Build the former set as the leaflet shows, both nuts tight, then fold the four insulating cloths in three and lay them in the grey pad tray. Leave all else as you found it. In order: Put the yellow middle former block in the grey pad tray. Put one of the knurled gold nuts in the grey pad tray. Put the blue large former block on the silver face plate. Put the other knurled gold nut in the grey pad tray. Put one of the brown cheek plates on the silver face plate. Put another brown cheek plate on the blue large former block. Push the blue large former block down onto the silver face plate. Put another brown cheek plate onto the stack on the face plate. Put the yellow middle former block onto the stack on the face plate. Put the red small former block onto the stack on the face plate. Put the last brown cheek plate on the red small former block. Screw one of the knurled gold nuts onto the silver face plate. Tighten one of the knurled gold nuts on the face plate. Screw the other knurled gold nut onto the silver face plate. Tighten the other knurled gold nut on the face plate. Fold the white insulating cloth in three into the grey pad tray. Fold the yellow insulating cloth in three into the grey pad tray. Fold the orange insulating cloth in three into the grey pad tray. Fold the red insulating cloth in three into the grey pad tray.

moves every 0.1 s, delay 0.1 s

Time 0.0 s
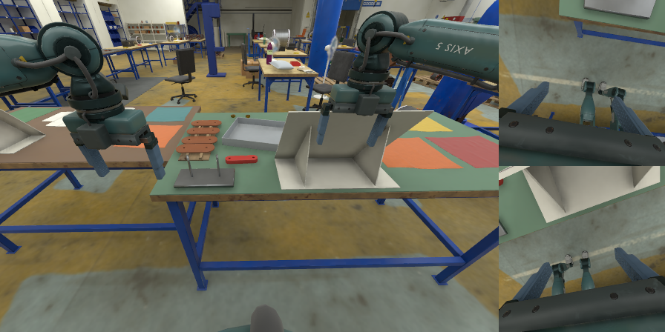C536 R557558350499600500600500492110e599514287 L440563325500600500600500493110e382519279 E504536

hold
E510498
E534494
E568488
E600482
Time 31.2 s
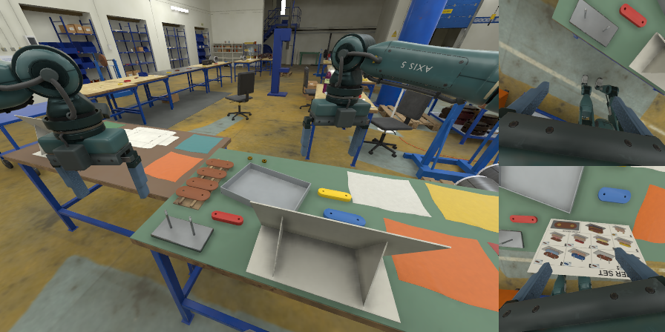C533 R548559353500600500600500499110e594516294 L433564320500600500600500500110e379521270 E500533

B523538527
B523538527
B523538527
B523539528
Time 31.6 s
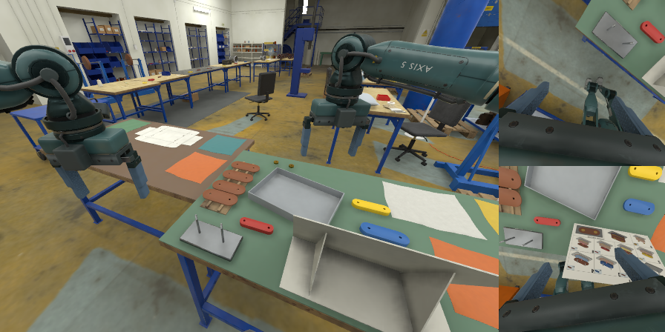C533 R548559353500600500600500499110e591516296 L433564320500600500600500500110e376521270 E500533

B524540528
B524540528
B524540528
B525541529
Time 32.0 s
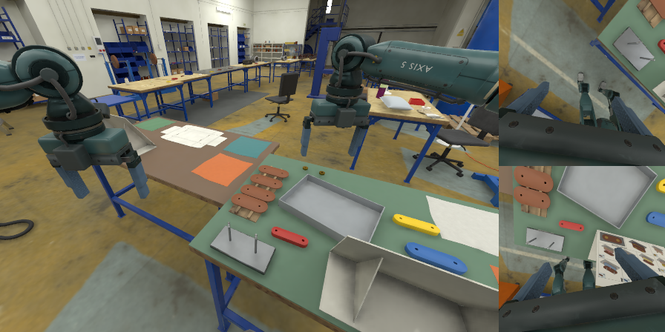C533 R548559353500600500600500499110e594516294 L433564320500600500600500500110e379521270 E500533

B525541529
B524541529
B524540529
B524540529
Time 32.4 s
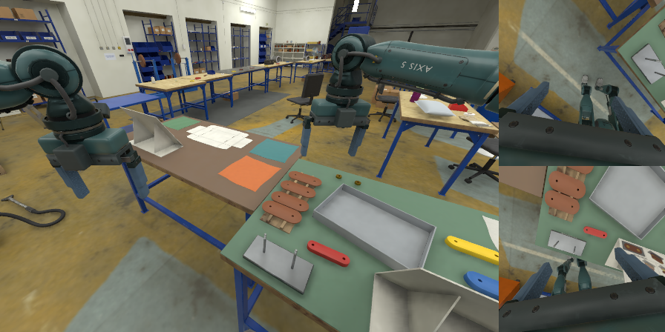C533 R548560353500600500600500499110e594516294 L433564320500600500600500500110e379521269 E500533

B524539528
B524540528
B523539527
B523538526
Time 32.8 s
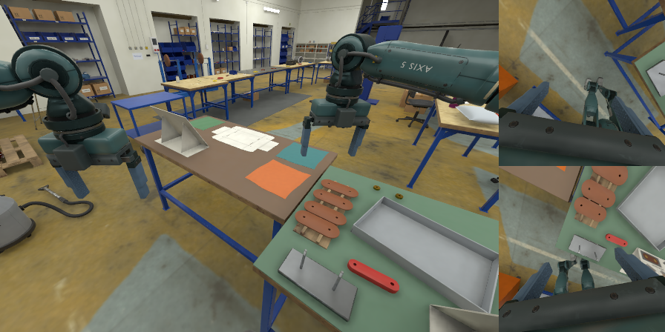C533 R548559353500600500600500499110e594516294 L433564320500600500600500500110e379521270 E500533

B523537526
B522536526
B521536526
B521534524
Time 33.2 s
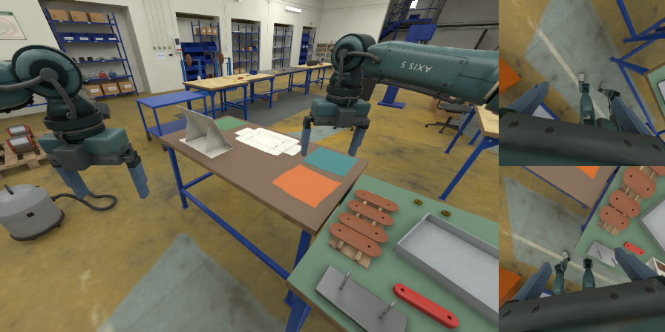C533 R548559353500600500600500499110e594516294 L433564320500600500600500500110e379521270 E500533

B520533523
B519532522
B519531522
B518529521
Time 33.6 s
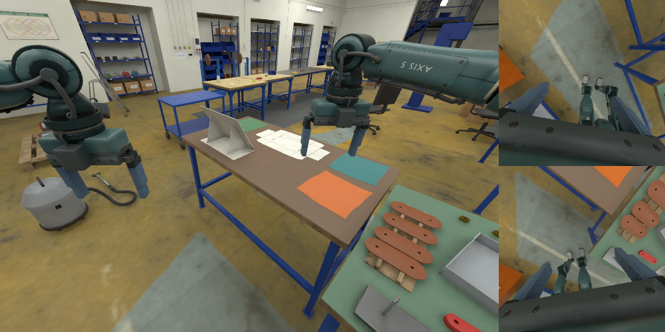C533 R548559353500600500600500499110e594516294 L433564320500600500600500500110e379521270 E500533

B517527520
B516526518
B515525518
B514523516
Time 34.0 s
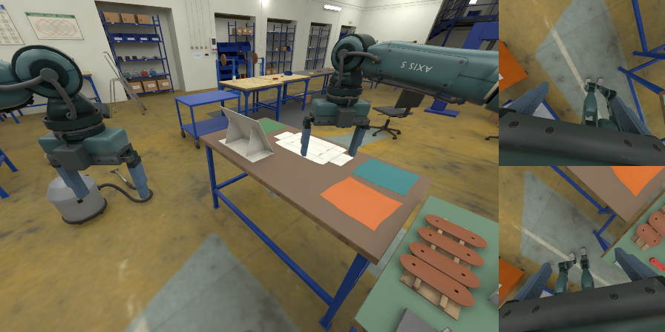C533 R548559353500600500600500499110e594516294 L433564320500600500600500500110e379521270 E500533

B513521515
B512519514
B510517512
B509515511
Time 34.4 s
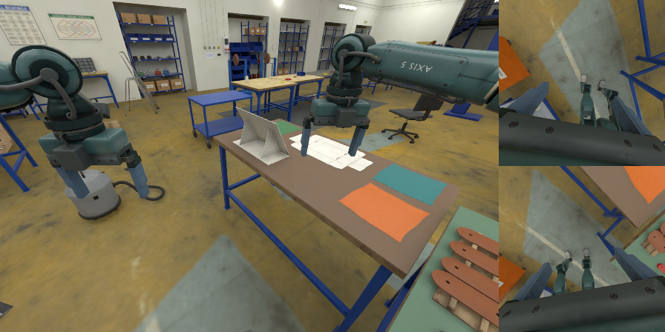C533 R548559353500600500600500499110e594516294 L433564320500600500600500500110e379521270 E500533

B509514510
B508512508
B506510507
B505507506
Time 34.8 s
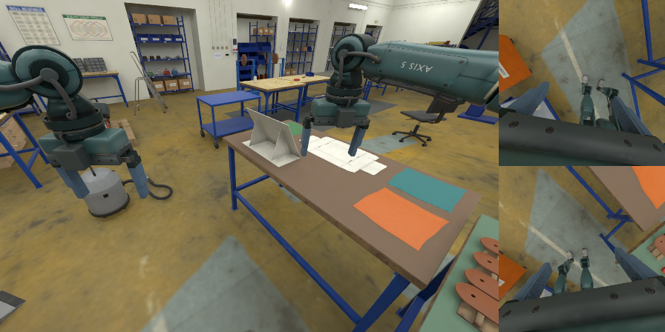C533 R548559353500600500600500499110e594516294 L433564320500600500600500500110e379521270 E500533

B504505504
B502503502
hold
B502502501
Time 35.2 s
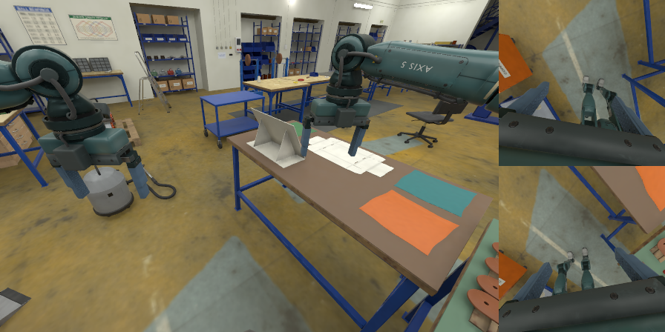C533 R548559353500600500600500499110e594516294 L433564320500600500600500500110e379521270 E500533

B507503502
B513506503
B518508504
B523510505
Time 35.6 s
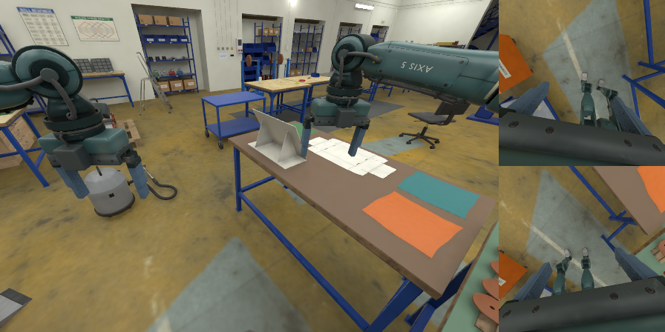C533 R548559353499600500600501499110e594516294 L433564320500600500600500500110e378521270 E500533

B529513506
B534515507
B539517508
B543519510
